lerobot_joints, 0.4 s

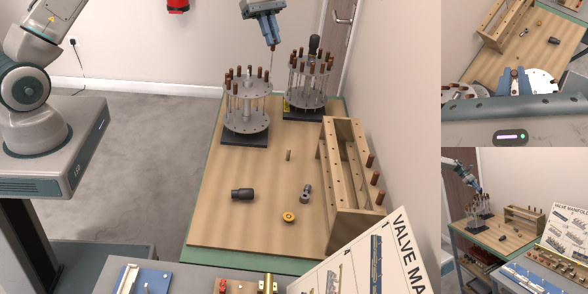R joints -47 42 -25 69 -25 73 96, 648 212 314, 32 -56 -77, -87 -50 0, 11. Torso joints 541. Camera 554 -733 691, -4 79 -61, 100 5 0
{"j1.pos": -46.8, "j2.pos": 41.8, "j3.pos": -24.8, "j4.pos": 68.5, "j5.pos": -24.9, "j6.pos": 72.7, "j7.pos": 95.5, "grip.pos": 10, "t1.pos": 541.0}

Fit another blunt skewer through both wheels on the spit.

{"j1.pos": -46.8, "j2.pos": 45.4, "j3.pos": -23.8, "j4.pos": 74.3, "j5.pos": -25.8, "j6.pos": 65.0, "j7.pos": 101.1, "grip.pos": 0, "t1.pos": 540.8}
